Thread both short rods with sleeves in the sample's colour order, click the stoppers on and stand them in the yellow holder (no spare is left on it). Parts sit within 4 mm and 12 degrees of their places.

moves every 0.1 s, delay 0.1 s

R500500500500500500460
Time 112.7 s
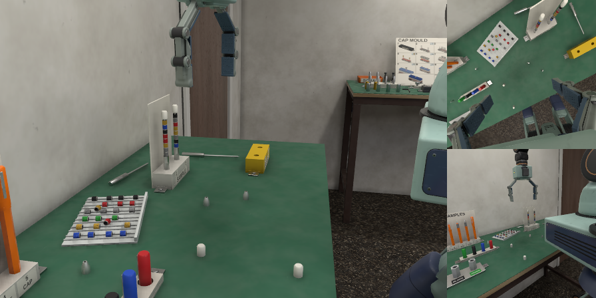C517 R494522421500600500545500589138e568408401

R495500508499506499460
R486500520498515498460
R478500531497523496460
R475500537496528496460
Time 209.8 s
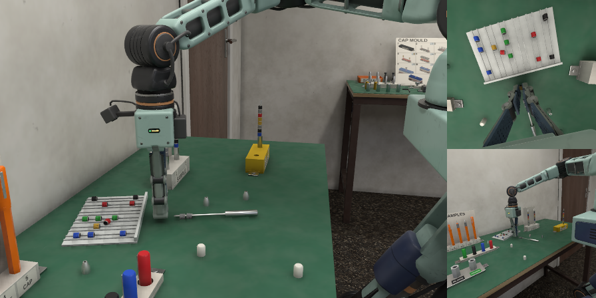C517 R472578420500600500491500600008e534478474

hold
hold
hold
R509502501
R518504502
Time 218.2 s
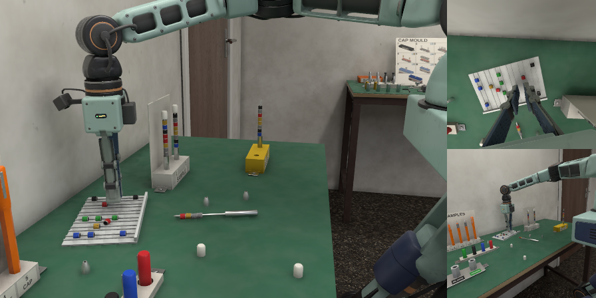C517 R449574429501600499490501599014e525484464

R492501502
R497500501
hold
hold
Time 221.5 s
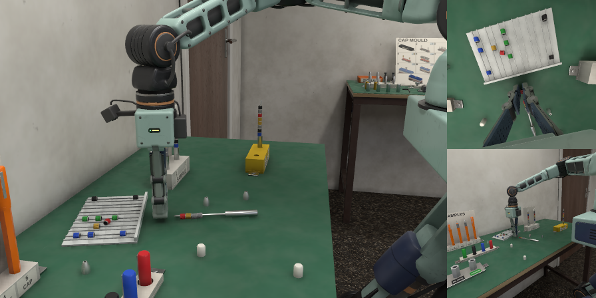C517 R472577420500600500491500600008e534477474

R500500500
hold
hold
R505502500
R509504501
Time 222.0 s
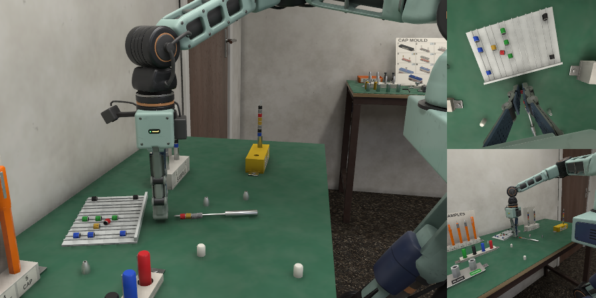C517 R472578420500600500491500600008e534477474

R511503501e506502507
R511501501
R512500501
R512500502
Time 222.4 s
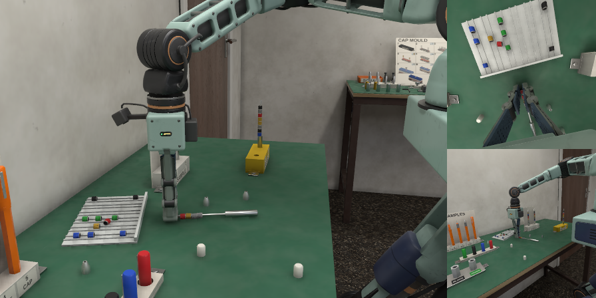C517 R477579420500600500491500600008e536477477

R508500501
R504500500500500500510
R501500500500500500506
hold
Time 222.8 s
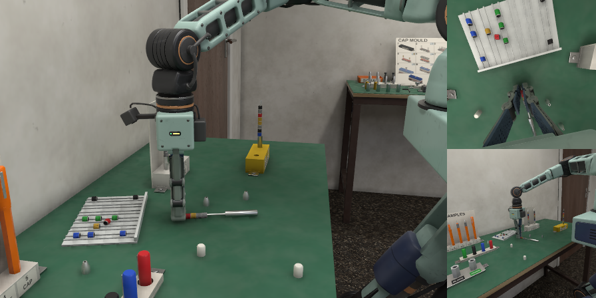C517 R480579421500600500491500600011e538476478

hold
hold
hold
R500492500
R498486502
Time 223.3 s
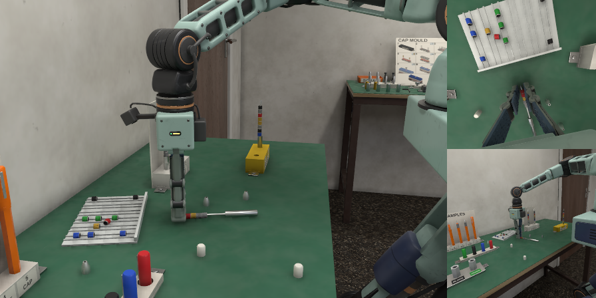C517 R480579421500600500491500600014e538476478

R489487509500499500500
R477493517
R469497522
R466500524500499500500
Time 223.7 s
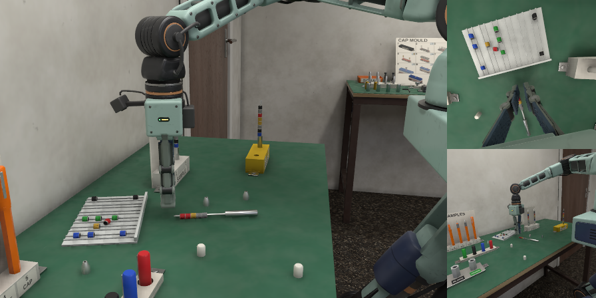C517 R473574426500600500490500600014e539474478

R465500526e490513494
R466501525500499500500e489515493
R471502521
R480504515501499501500
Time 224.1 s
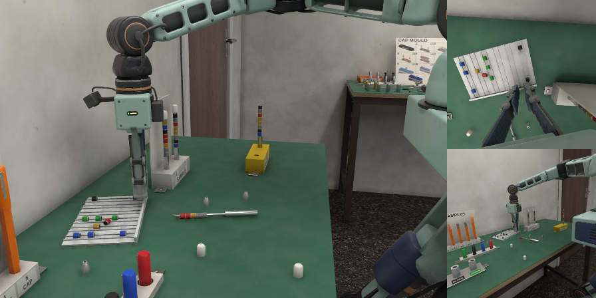C517 R459574437501600499489501599014e535480475

R488503509
R495501503
R498500501
hold
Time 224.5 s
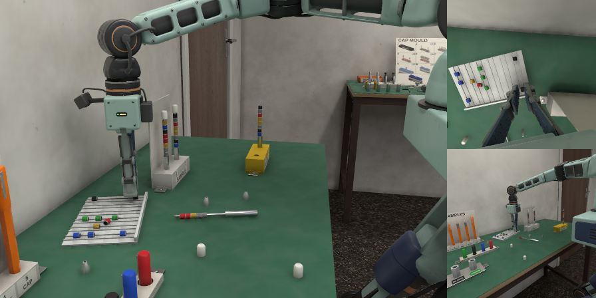C517 R454575440500600500488500599014e532482473

hold
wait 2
R500504500500502500500
R500508500500503500500
R501509500
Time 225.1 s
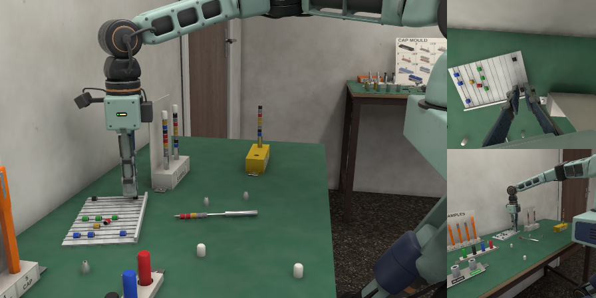C517 R454576440500600500489500599014e532482473

R501506501500501500500
hold
hold
R500501500500500500486
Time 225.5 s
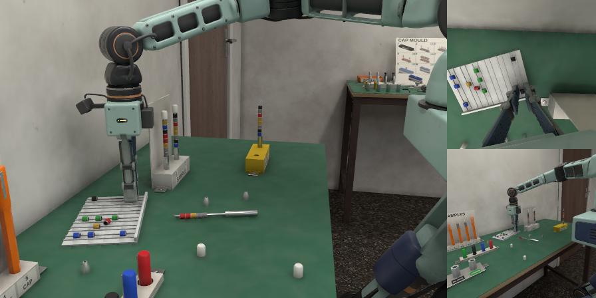C517 R454578440500600500491500600014e532484473

hold
hold
hold
hold
